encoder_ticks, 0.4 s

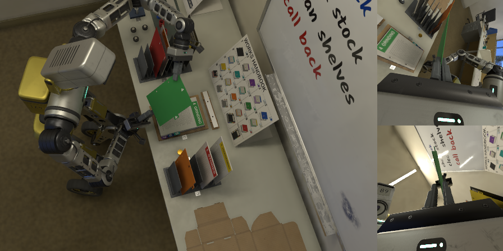R joints 29 13 -98 78 -116 -92 49, 343 40 167, 59 29 76, 60 48 -64, 14. L joints 76 61 -62 103 127 -72 2, 432 146 331, -1 -79 -61, -60 -48 64, 1. Torso joints 397. Base. Camera 501 -643 1916, 1 35 -94, 99 15 6
2375,2195,929,2935,727,1005,2606,14,2908,2740,1337,3218,3488,1233,2069,1,397,0,0,2048

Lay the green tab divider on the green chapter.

2390,2195,940,2954,738,1028,2598,14,2908,2740,1337,3219,3488,1233,2069,0,397,0,0,2048
